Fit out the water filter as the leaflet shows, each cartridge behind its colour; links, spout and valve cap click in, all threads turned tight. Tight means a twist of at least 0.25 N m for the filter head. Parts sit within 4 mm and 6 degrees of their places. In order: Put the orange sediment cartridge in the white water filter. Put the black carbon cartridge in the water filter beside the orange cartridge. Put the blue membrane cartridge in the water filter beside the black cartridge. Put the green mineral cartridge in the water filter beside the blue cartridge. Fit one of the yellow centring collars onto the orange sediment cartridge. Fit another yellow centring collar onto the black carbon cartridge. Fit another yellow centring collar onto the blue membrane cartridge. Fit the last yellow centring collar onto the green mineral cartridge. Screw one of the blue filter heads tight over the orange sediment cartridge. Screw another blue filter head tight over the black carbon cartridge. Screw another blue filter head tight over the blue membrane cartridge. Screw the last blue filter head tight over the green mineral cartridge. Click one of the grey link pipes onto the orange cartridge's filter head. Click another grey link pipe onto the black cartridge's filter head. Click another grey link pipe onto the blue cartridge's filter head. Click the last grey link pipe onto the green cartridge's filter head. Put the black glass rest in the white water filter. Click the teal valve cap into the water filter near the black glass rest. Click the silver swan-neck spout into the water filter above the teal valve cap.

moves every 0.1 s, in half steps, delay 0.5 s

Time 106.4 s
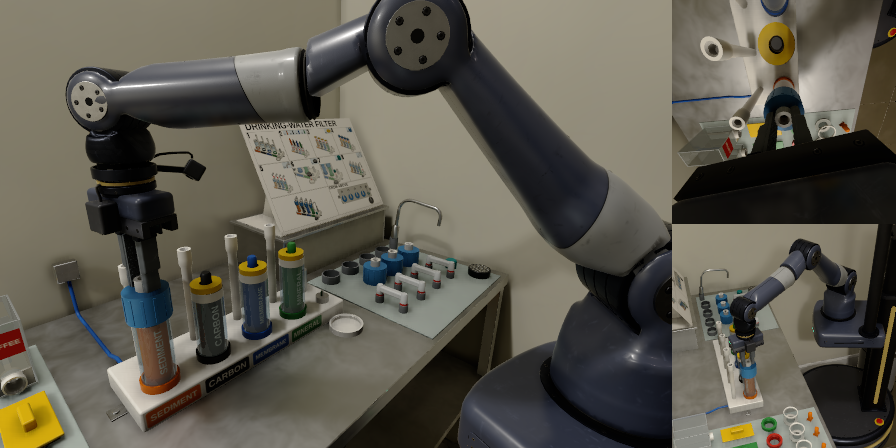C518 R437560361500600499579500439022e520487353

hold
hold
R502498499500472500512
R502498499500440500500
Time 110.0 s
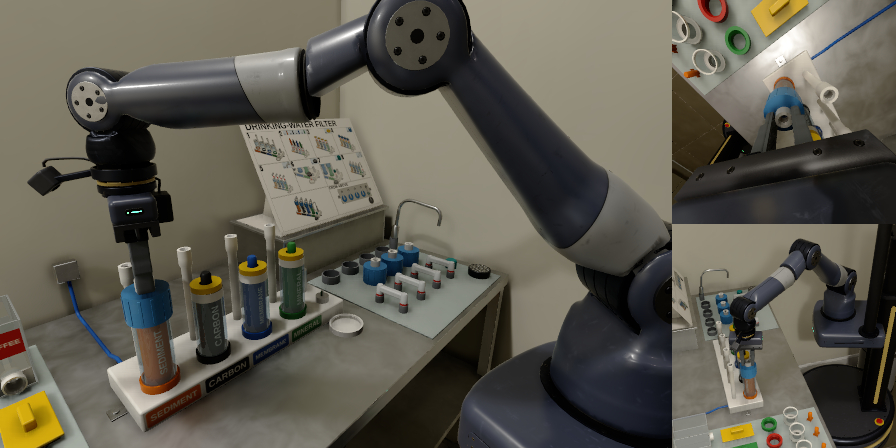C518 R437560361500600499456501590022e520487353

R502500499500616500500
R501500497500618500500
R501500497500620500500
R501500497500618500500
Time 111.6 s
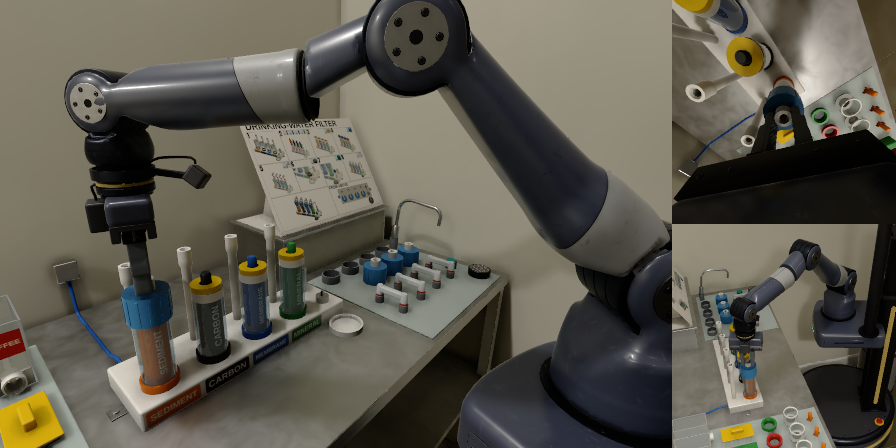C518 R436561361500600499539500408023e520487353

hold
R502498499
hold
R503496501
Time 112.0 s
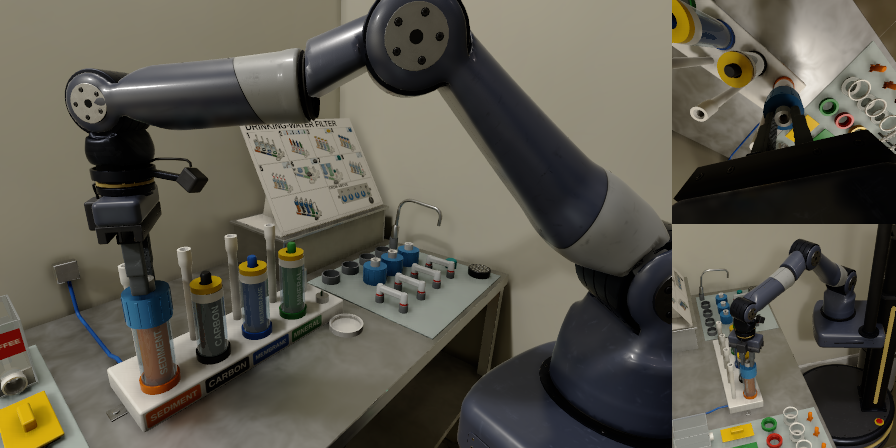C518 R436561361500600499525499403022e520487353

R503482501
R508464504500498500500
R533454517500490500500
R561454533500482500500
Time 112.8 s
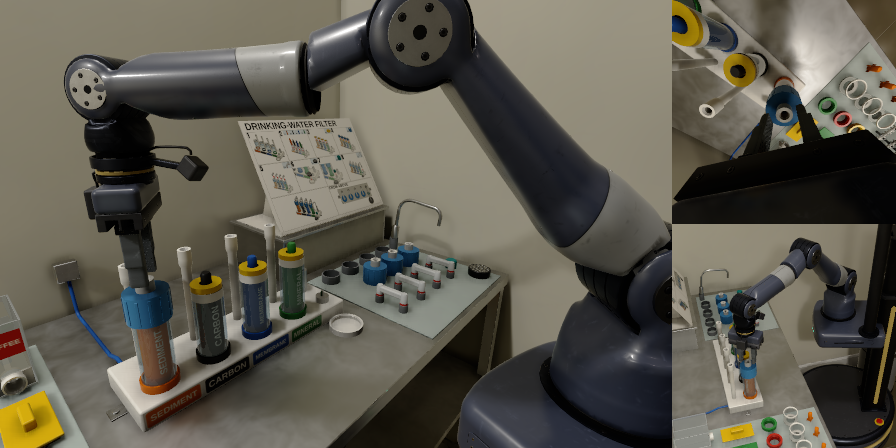C518 R438556361500600499526499403036e520486353

R601524566500444500500
R596524570500442500500
R594524575502440499500
R590524578501438497500
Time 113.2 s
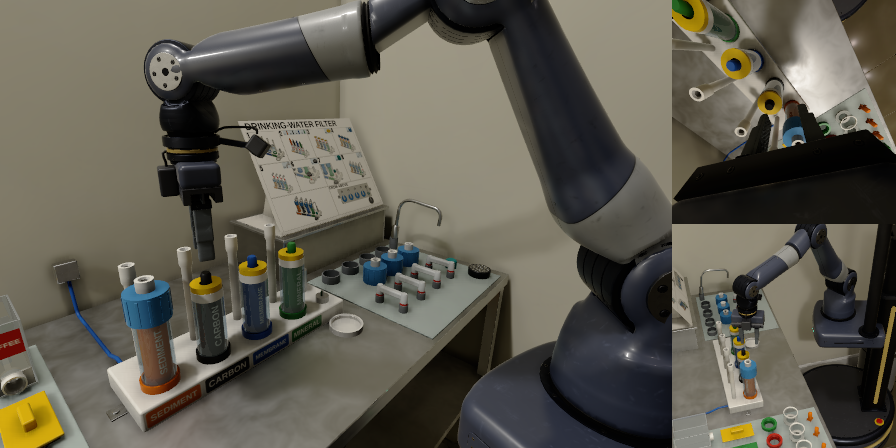C518 R457552373499600499549500413041e535473356

R585524582499436498500
R581526589500436500500
R576526593502436499500
R571524595502436499500
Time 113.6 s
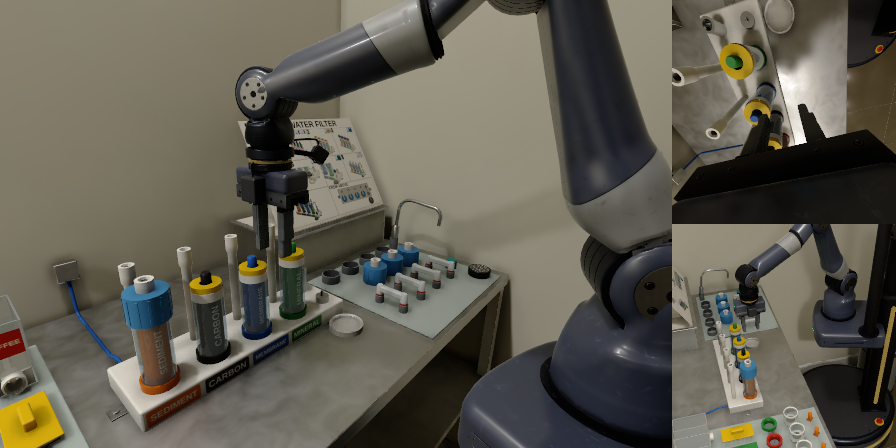C518 R478558388499600499581501442041e550465360

R566524599502436499500
R561526602502438499500
R557526605500440500500
R554526607500444500500
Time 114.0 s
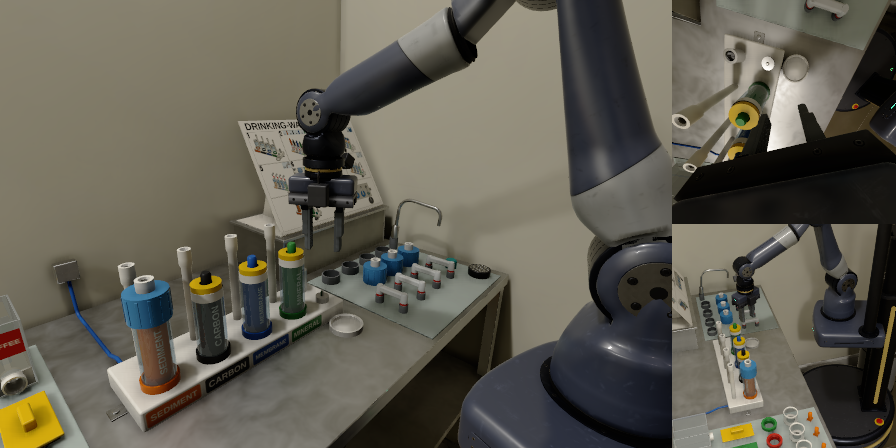C518 R497564407499600499599501486041e558462366

R551530605502448499500
R546536603502452499500
R537544589502460499500
R530550572502468499500
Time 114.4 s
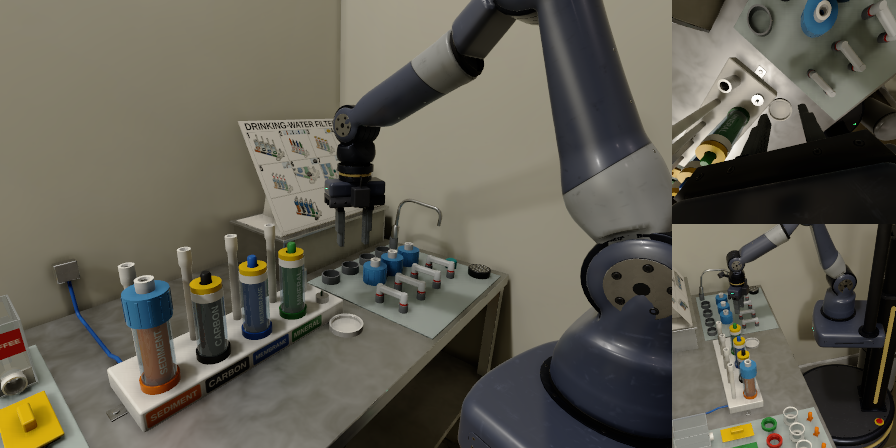C518 R511570429499600500594501533041e560464376

R519546544502482499500
R508536518502492499500
R504518505
hold
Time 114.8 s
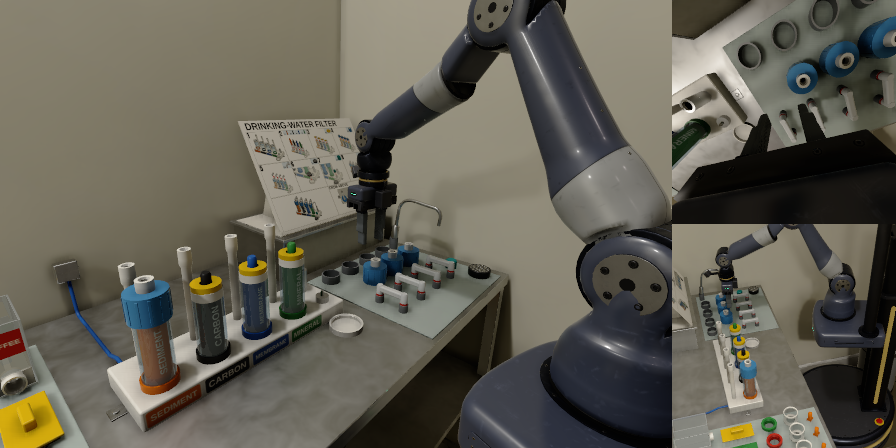C518 R521577451499600499576502565041e560471390

hold
hold
R501500497
R501502497
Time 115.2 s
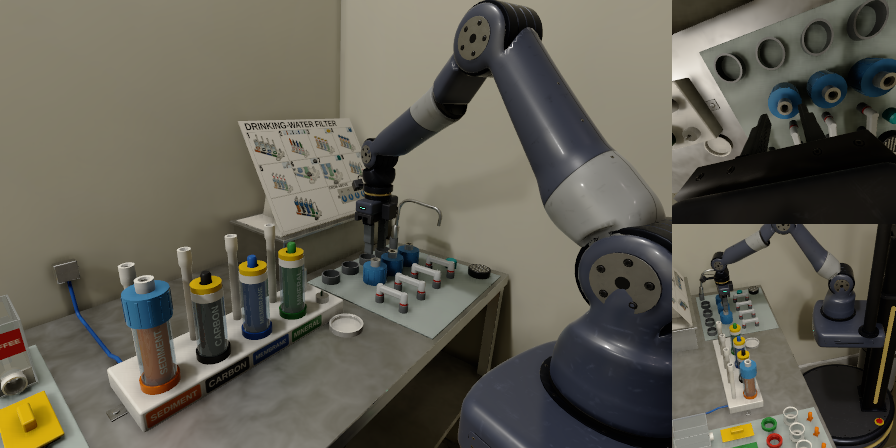C518 R525587460499600500567501574041e559479400

R501518497
R501534497
R500538500
R500530500
R502516499
hold
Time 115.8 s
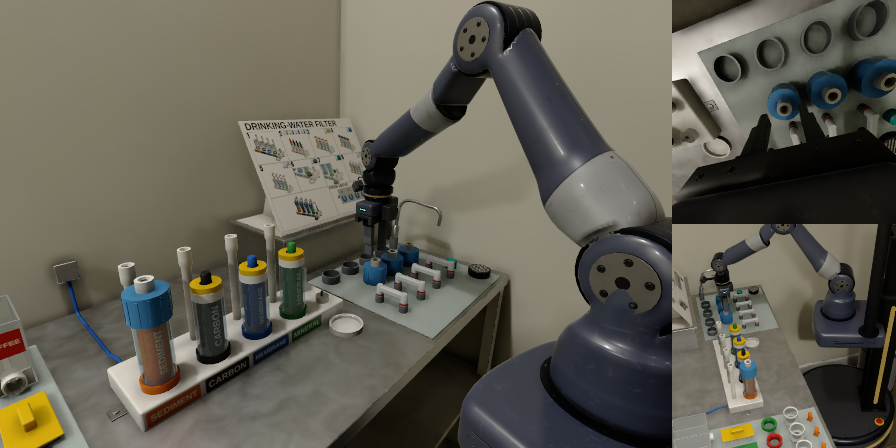C518 R525587460499600500567500574041e559479400

hold
R502498499500500500460
R502498499500500500460
R501500497500500500461
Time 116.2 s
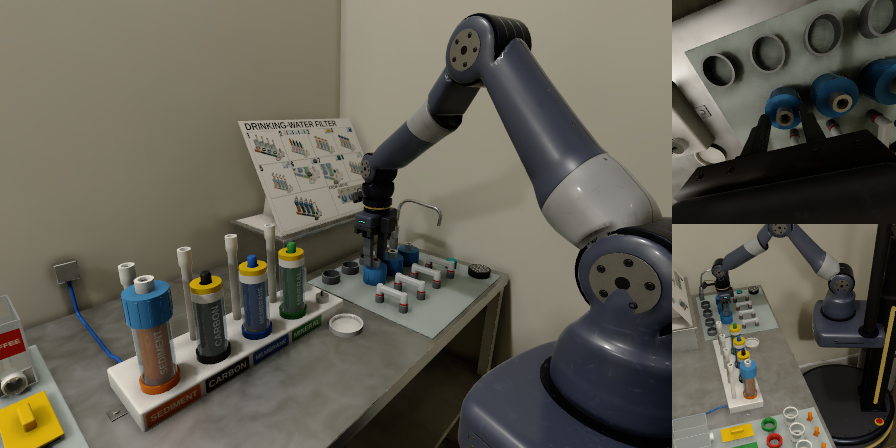C518 R525595460499600500567500574041e557482403

hold
hold
hold
hold
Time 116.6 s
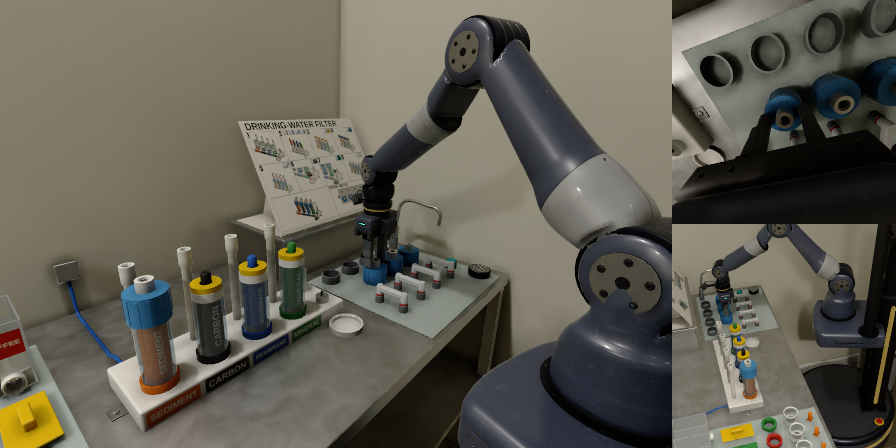C518 R525595460499600500567500574039e557483403

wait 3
R500480494
R499458485500496500500
R495440458500474500500
R489432428500450500500
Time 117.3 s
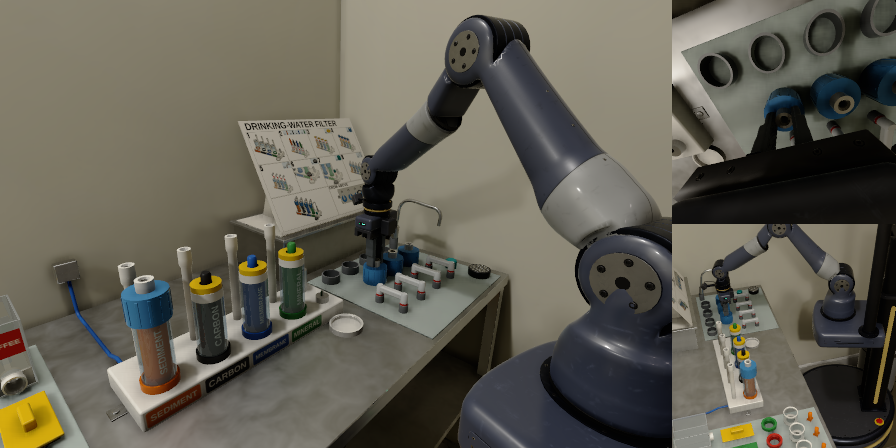C518 R525595460499600500567500574022e557482403

R484434406500434500500
R481442395500424500500
R477452396498418501500
R474458401498416501500
R472462406500416500500
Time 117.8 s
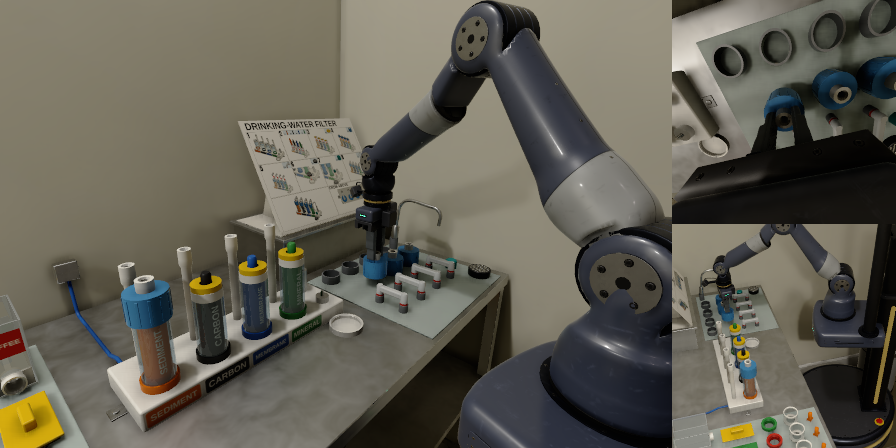C518 R524586453499600500556500583022e560474394

R467462410500416500500
R463464417497418499500
R458464421497416499500
R451464428500418500500
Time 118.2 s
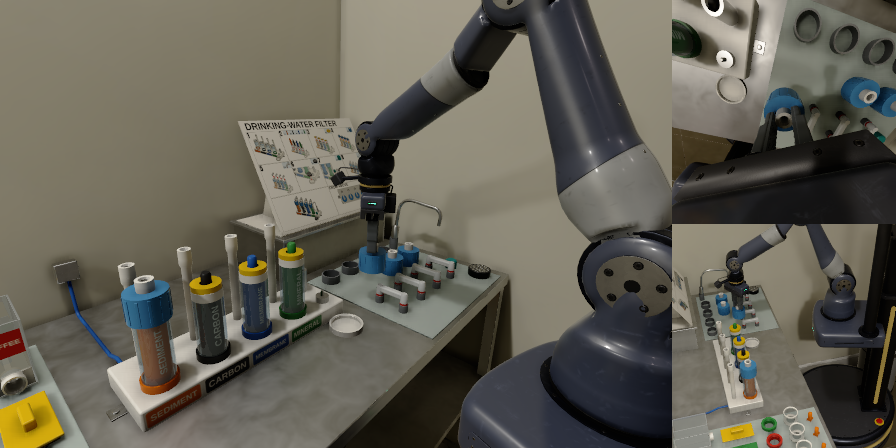C518 R519575434499600500509500600022e562466381

R444462432501416502500
R440464438498416501500
R435464443498416501500
R428462448500416500500
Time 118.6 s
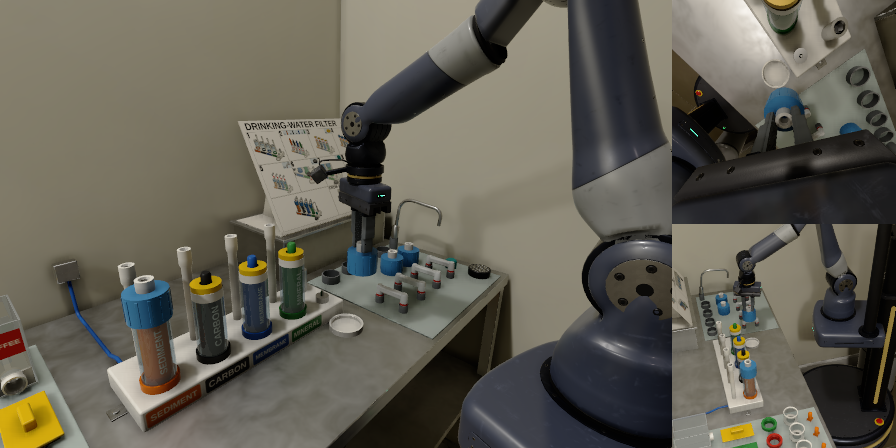C518 R512567414500600500447500585022e565460368

R423462449500416500500
R416462454498416501500
R411464459498418501500
R401464461498418501500
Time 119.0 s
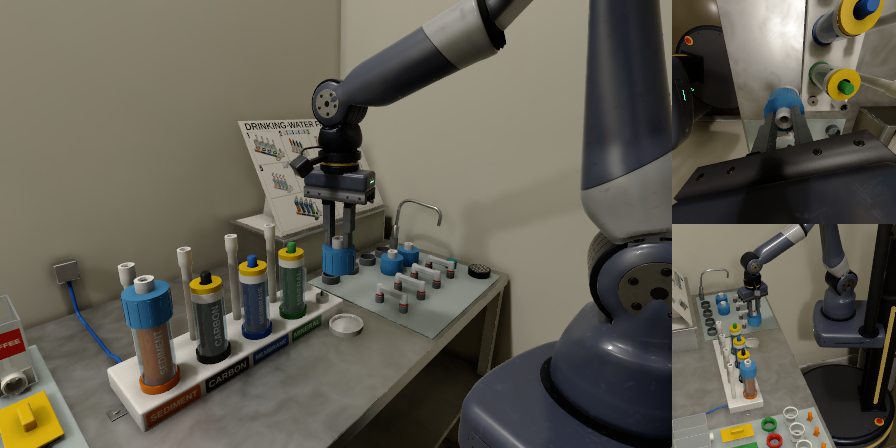C518 R498558397500600500404500529022e562459360

R395468461500420500500
R401484467501432502500
R412500474499446503500
R443516485499468503500
